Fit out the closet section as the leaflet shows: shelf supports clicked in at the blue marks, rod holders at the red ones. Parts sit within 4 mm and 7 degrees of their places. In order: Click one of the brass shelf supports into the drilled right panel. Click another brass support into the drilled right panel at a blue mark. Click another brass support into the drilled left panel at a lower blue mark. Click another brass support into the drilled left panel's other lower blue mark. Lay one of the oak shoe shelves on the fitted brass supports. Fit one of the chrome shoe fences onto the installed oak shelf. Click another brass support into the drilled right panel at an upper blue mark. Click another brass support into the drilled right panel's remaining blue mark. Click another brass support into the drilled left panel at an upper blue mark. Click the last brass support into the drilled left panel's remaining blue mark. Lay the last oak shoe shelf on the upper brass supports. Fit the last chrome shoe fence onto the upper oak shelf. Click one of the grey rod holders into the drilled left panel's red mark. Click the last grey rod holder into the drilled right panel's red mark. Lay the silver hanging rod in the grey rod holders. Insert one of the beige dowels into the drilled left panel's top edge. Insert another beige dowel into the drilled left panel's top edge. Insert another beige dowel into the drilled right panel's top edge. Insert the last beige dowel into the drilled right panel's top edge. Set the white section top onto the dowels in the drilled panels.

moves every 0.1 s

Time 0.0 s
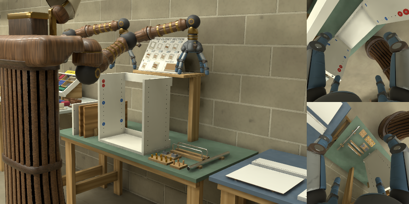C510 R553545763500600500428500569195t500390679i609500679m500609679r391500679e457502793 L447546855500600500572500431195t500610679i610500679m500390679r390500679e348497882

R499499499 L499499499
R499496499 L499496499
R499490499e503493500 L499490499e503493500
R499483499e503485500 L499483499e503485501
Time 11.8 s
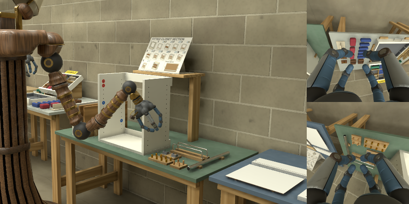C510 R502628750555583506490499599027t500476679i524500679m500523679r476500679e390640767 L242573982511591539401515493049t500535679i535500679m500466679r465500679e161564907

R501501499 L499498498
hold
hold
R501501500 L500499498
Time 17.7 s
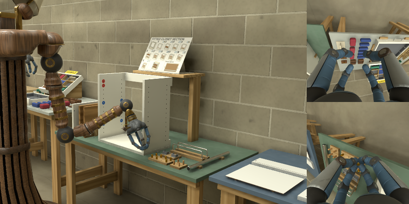C510 R483665772544585471487538591005t500489678i513500679m500513679r489500678e364648774 L242572982511591539401515493049t500535679i535500679m500466679r465500679e161564907

R451503524484493488500
R451504530482493490500
R455504536480493491500
R471503546479494491500
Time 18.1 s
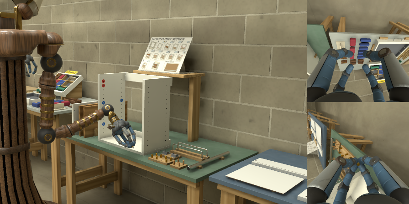C510 R463665786559567455485564575005t500489678i513500679m500513679r489500678e336649771 L242573982511591539401515493049t500535679i535500679m500466679r465500679e161564907

R490501554478495492500
R510498556478497494500
R525496554480498495500t501521486i468499477m501468477r530499478
R534495549483499496500t501519488i470499480m501470480r527499481
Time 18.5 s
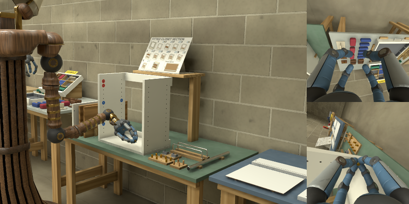C510 R470663810567544440489586550005t500489678i513500679m500513679r489500678e349649777 L242573982511591539401515493049t500535679i535500679m500466679r465500679e161564907

R537494545485500497500t501517490i473499483m501474483r524499484
R539493544486500497500t501519488i470500480m501470480r527499481
R540493544486500497500t501522486i467500477m501468477r530500478
R538493541487499498500t501523485i466500475m501466476r532500476
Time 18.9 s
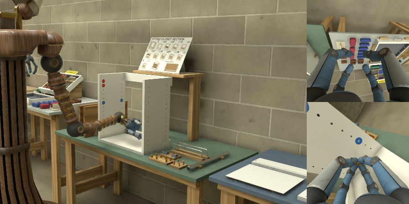C510 R488660830568524431495596528005t500489679i513500679m500513679r489500678e375643793 L242572982511591539401515493049t500535679i535500679m500466679r465500679e161564907

R535494538487499498500
R532495535488498498500t501523485
R529496531488497498500
R526497527488497498500
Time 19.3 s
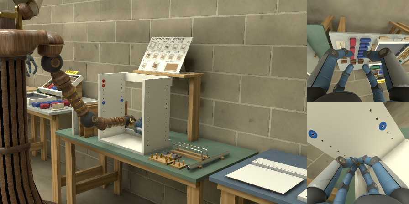C510 R500657844569508428498599510005t500489678i513500679m500513679r489500678e393631810 L242573982511591539401515493049t500535679i535500679m500466679r465500679e160564907

R522498516491497498500
R519499503496498499500
R512501497499498500500
R505500497
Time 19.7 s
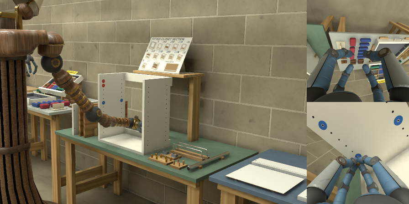C510 R509656848571499430501600500005t500489679i513500679m500513679r489500678e400624818 L242572982511591539401515493049t500535679i535500679m500466679r465500679e160564906

R501500498500499501500t501522486i467499477m501468477r530499478
Rt501516490i475499484m501475484r522499485
Rt501516490
Rt501516490
R500500498t501516490
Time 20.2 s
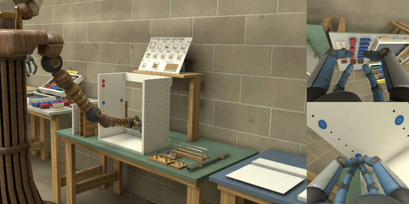C510 R509656848572500430500600500005t500488679i513500679m500513679r488500678e400624817 L242573982511591539401515493049t500535679i535500679m500466679r465500679e160564906

R503500495
R506500493
R507500492
R507500491
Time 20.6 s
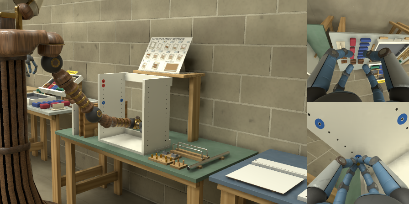C510 R512656846572500430500600500005t500488679i513500679m500513679r488500678e401625816 L242572982511591539401515493049t500535679i535500679m500466679r465500679e160564906

R505500493
hold
hold
R499499500501500501500
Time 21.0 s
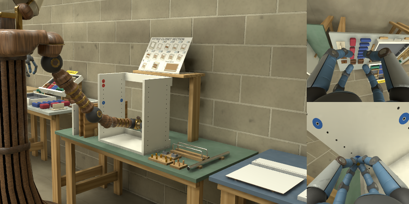C510 R512656845572500430500600500005t500488679i513500679m500513679r488500678e401625815 L242572982511591539401515493049t500535679i535500679m500466679r465500679e160564906

R499498500
hold
hold
Rt501517490i475500483
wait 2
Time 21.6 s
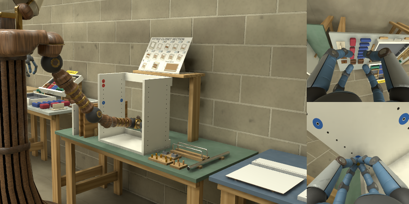C510 R512656845571501430499600501005t500488679i513500679m500513679r488500678e401625815 L242572982511591539401515493049t500535679i535500679m500466679r465500679e160564906

R502500497t501517490
R503500496t501517489
R504499495t501517489
R504499495t501517489
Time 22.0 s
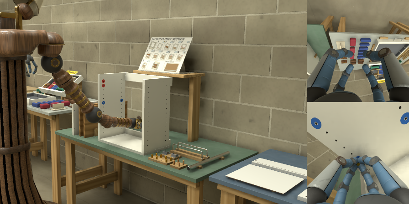C510 R514656844571501430499600501005t500488679i513500679m500513679r488500678e401625815 L242572982511591539401515493049t500535679i535500679m500466679r465500679e160564906

R504500495t501518489i473500482m501474483r524499483
R504500495t501516490i475500483m501475484r523499485
R504499495t501517490
R504500495t501519488i471500480m501472481r526500482
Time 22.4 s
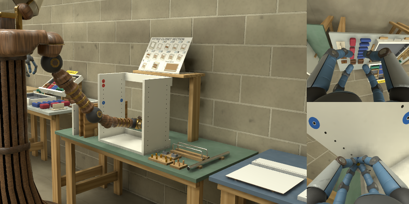C510 R515656843572501430499600501005t500489679i513500679m500513679r489500678e402625814 L242573982511591539401515493049t500535679i535500679m500466679r465500679e160564906

R506500493t501521486i468499477m501469478r529500479
R507500492t501523484i465500474m501466475r531500476
R508500491500500500500t501523485
R509500491t500523484i466500475m499466475r532500476
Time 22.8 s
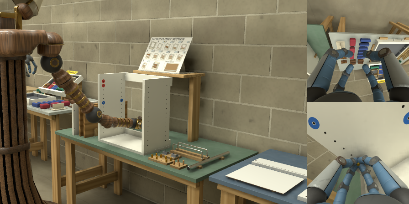C510 R515656842572501430500600500004t500489678i513500679m501513678r489500678e402625814 L241573982511591539401515493049t500535679i535500679m500466679r465500679e160564906

R501500498 B500500500
hold
hold
hold
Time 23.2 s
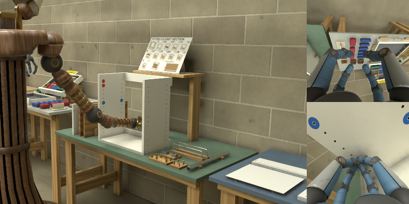C510 R515656842572501430500600500005t500489678i513500679m500513678r489500678e402625814 L242572982511591539401515493049t500535679i535500679m500466679r465500679e160564907

R502500497
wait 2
R501500498
R500500500
R499500501
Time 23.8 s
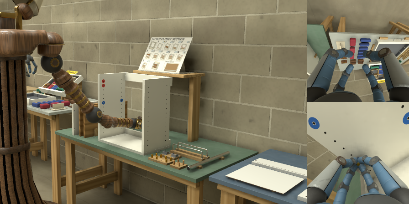C510 R515656843571501430500600500005t500489678i513500679m500513679r489500678e402625814 L242572982511591539401515493049t500535679i535500679m500466679r465500679e160564906

R498500501
R498500501
R498500501
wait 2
Rt500517490i475500484m500475484r524500484
R499500500t500505497i492500496m500492496r507500496
Rt500499500i501500500m500501500r499500500
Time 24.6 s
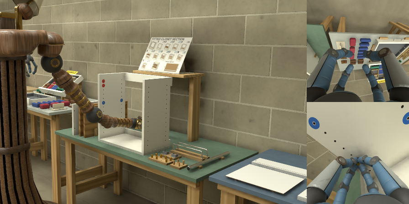C510 R515656843571501430500600500006t500488679i514500679m500513679r488500678e401625814 L242572982511591539401515493049t500535679i535500679m500466679r465500679e160564906

R499500501t500499500r499500500
R496500503t500499499i501500499m500501499r499500499
R491499506t500499499i501500499m500502499r498500499
R484499510503501501500t500494499i505500499m500506499r494500500
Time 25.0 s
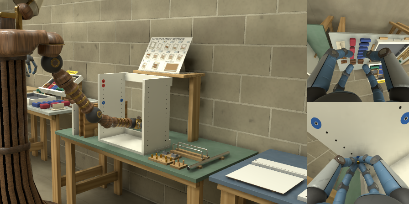C510 R513656845572501430500600500010t500486679i516500679m500515678r487500678e401625815 L242572982511591539401515493049t500535679i535500679m500466679r465500679e160564906

R477500510507502502500t500491500i508500500m500509500r490500501
R471501498511503504500m500507501
R468502485515504505500
R467503474516504504500i501500500
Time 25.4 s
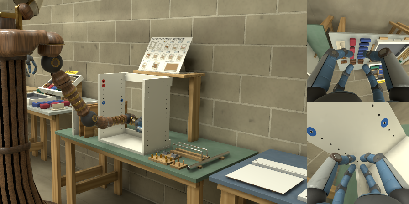C510 R500657845569516429494598517027t500477679i524500679m500523679r477500679e392632810 L242573982511591539401515493049t500535679i535500679m500466679r465500679e160564906

R467504466514503503500
R466506460512501502500
R464507456511501501500
R462508452511501501500
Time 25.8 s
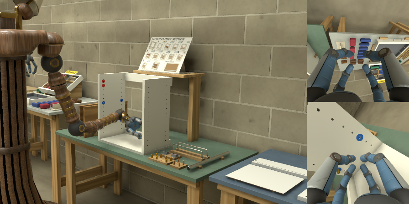C510 R484660829567534434491592538027t500477679i524500679m500523679r477500679e374644793 L242572982511591539401515493049t500535679i535500679m500466679r465500679e160564906

R462508450512500501500
R463508448512500501500
R467508446512501501500
R471507445513502502500
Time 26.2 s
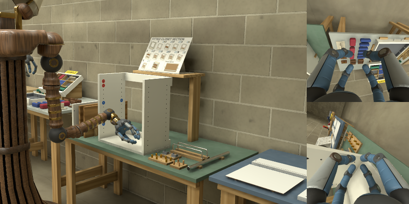C510 R468664807566548442488583555027t500477679i524500679m500523679r477500679e348649776 L242572982511591539401515493049t500535679i535500679m500466679r465500679e160564907

R481506441515502504500
R494505440517503505500
R514502445517505507500
R532499451517506510500
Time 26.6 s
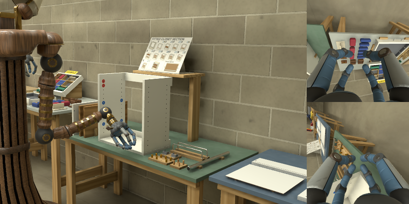C510 R465666782559566454486565575027t500477679i524500679m500524679r477500679e334649769 L241572982512591539401516493049t500535679i535500679m500466679r465500679e160564907

R545497461516506511500
R549497469515507511500
R548496475514507512500
R546496479514507512500
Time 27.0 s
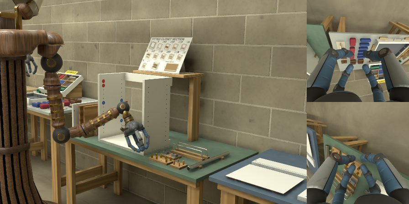C510 R485666767542585467485542589027t500477679i524500679m500524679r477500679e362648775 L242572982511591539401515493049t500535679i535500679m500466679r465500679e160564907

R545496482514507512500
R543496486513507513500
R542496488513507514500e571472498
R541498490513508514500
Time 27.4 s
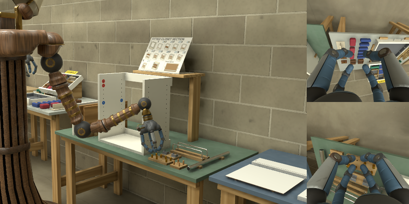C510 R504665762520596482489520597027t500477679i524500679m500524679r477500679e394639776 L242572982511591539401515493049t500535679i535500679m500466679r465500679e160564906

R539499490513508513500
R535500492512506511500e554464491
R524504494508505508500
R513509496505503504500
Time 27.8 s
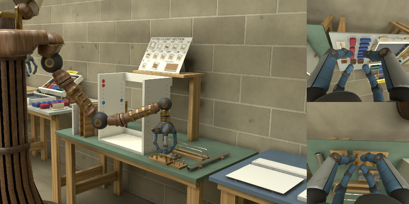C510 R518666758501600498497502600027t500477679i524500679m500524679r477500679e418623772 L242572982511591539401515493049t500535679i535500679m500466679r465500679e160564906

R505507498
R502502498
R500500499500500500500
hold
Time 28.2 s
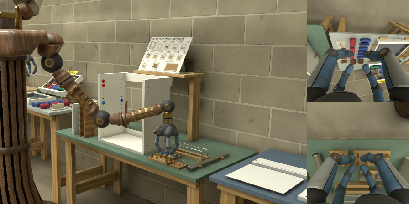C510 R520668758499600500498500600027t500477679i524500679m500524679r477500679e420622771 L242572982511591539401515493049t500535679i535500679m500466679r465500679e160564906

hold
R499502499
R498511499500500499500
R498521499
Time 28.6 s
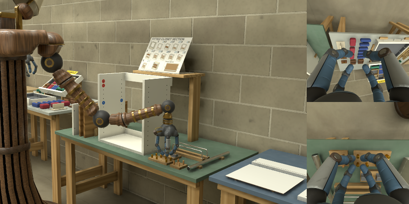C510 R519671758500600500498500600027t500477679i524500679m500524679r477500679e419622771 L242572982511591539401515493049t500535679i535500679m500466679r465500679e160564906

R499525499
R499521499
R499512499
hold
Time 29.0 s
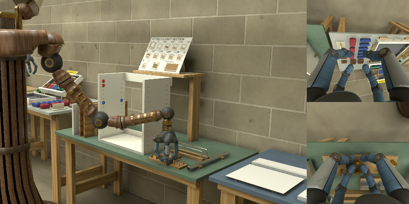C510 R519679758500600500498500600027t500477679i524500679m500524679r477500679e417624771 L242572982511591539401515493049t500535679i535500679m500466679r465500679e160564906

hold
R499500500
hold
hold
Rt500505500i495500500m500495500r505500500
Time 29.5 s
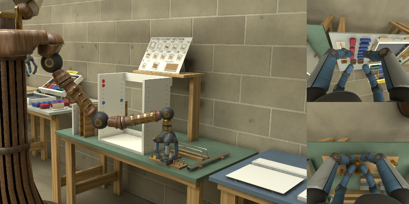C510 R519680758500600500498500600027t500477679i524500679m500524679r477500679e417624771 L242572982511591539401515493049t500535679i535500679m500466679r465500679e160564906

hold
Rt500505500i495500500m500494500r505500500
Rt500505500i495500500m500494500r506500500
Rt500505500i495500500m500494500r506500500
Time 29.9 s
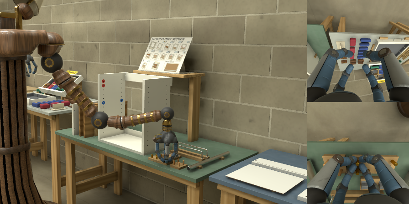C510 R519680758500600500498500600017t500482679i519500679m500518679r481500679e417624771 L242572982511591539401515493049t500535679i535500679m500466679r465500679e160564906

Rt500505500i494500500m500494500r506500500
Rt500505500i494500499m500494499r506500499
Rt500500499i494500500m500499499r501500499
Rt500505497i492500496m500491495r509500495
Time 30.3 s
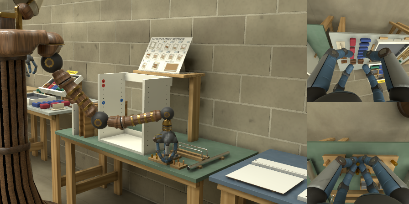C510 R519680758500600500498500600009t500486680i514500680m500514680r486500680e417624771 L242572982511591539401515493049t500535679i535500679m500466679r465500679e160564906

Rt500514491i480500487m500478486r522500486
Rt500518489i475500482m500473482r527500482
Ri476500483m500474483
Rr526500483
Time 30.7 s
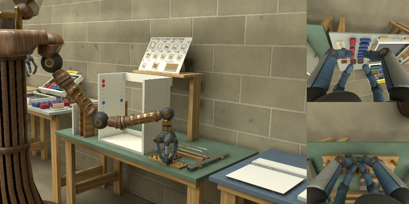C510 R519680758500600500498500600005t500487678i512500679m500512679r487500679e417624771 L242572982511591539401515493049t500535679i535500679m500466679r465500679e160564906

Rm499475484
hold
hold
R500491499
R500482499
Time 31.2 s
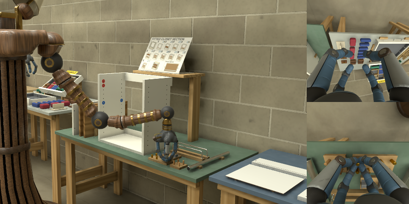C510 R519677758500600500498500600005t500487678i512500679m500512679r487500679e417624771 L242572982511591539401515493049t500535679i535500679m500466679r465500679e160564906

R499477499
R496478500499500499500
R484482502496498495500t500517489i475501482m499474482r527500482
R470487505493495491500t500520488i472501480m499471480r530500480
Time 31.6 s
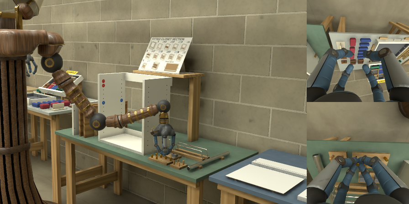C510 R515669759506600496496505600005t500487678i512500678m500512679r487500679e414626772 L242572982511591539401515493049t500535679i535500679m500466679r465500679e160564906

R463490508492494488500t500523485i468500476m499466475r535500475
R459493510490494487500e441533514
R456497509489494487500e435531517
R455499510488493487500e431527508
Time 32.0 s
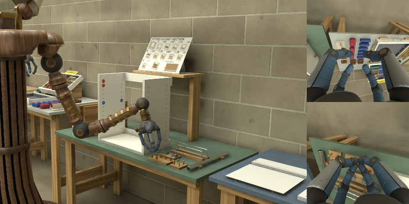C510 R497665763528594482489521597005t500488678i512500678m500512679r487500679e387641777 L242572982511591539401515493049t500535679i535500679m500466679r465500679e160564906

R456500512486493487500
R456500515484494487500
R455502521481494488500
R455503528478494488500
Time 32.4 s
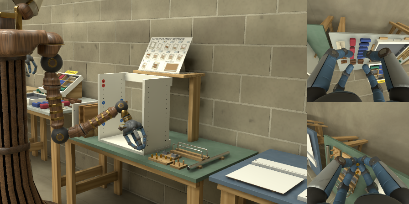C510 R478665771547580463487548586005t500488678i512500678m500512679r487500679e356649774 L242572982511591539401515493049t500535679i535500679m500466679r465500679e160564907

R459503533476494489500
R464503536475494490500
R471502536474494491500
R479499534474493491500
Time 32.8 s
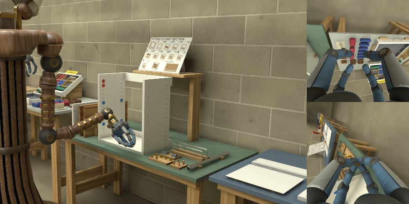C510 R464664786562553442489579561005t500488678i512500678m500512679r487500679e338649767 L242573982511591539401515493049t500535679i535500679m500466679r465500679e160564907

R490495532475492492500
R499491531475491493500
R509489535474493493500
R517490541475495493500
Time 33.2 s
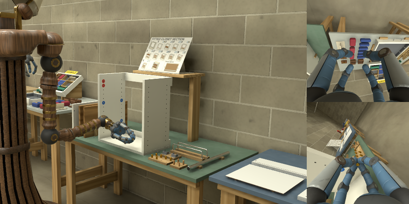C510 R465659801573521435494597524005t500488678i512500678m500512679r487500679e341649769 L242572982511591539401515493049t500535679i535500679m500466679r465500679e160564907

R524493545478498494500
R526496544483502495500
R523498528489503497500
R519499509495502499500t500520487i471501479m498469479r531499478
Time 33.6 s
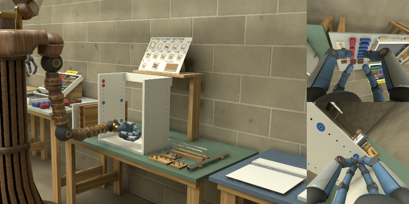C510 R476657817572501430500600501005t500488678i512500678m500512679r487500679e358648785 L242573983511591539401515493049t500535679i535500679m500466679r465500679e160564907

R511499499498500500500m498470479
R504499497t500517489i474501482m498473482r528499481
Rt500516490i477500484m499475484r525499483
hold
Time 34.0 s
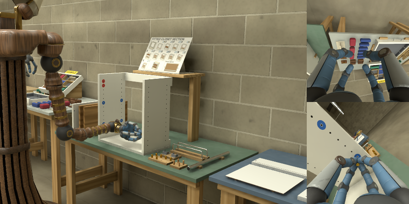C510 R478656816572500431500600500005t500488678i512500678m500512679r487500679e360648786 L241572982511591539401515493049t500535679i535500679m500466679r465500679e160564906

hold
hold
R504499495
R508499492
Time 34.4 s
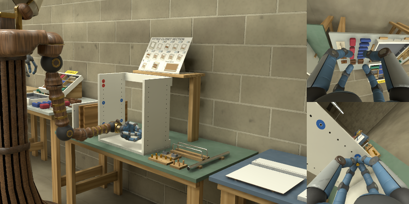C510 R479656815572500431500600500005t500488678i512500678m500512679r487500679e360648786 L242573982511591539401515493049t500535679i535500679m500466679r465500679e160564907

R509500491
R508500492500501500500
R505499495
hold
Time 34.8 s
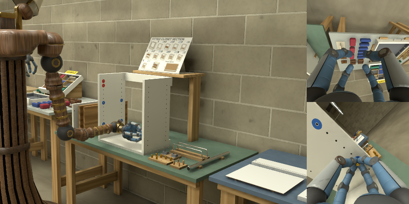C510 R482656813571500430500600500005t500488678i512500678m500512679r487500679e361648786 L242572982511591539401515493049t500535679i535500679m500466679r465500679e160564907

hold
R499501500501499500500
hold
hold
R500500499
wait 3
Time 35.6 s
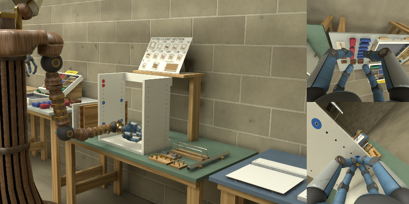C510 R482656813572500431500600501005t500488678i512500678m500512679r487500679e360648786 L242572982511591539401515493049t500535679i535500679m500466679r465500679e160564907

R502500497
R503500495
R504500495
R504500495
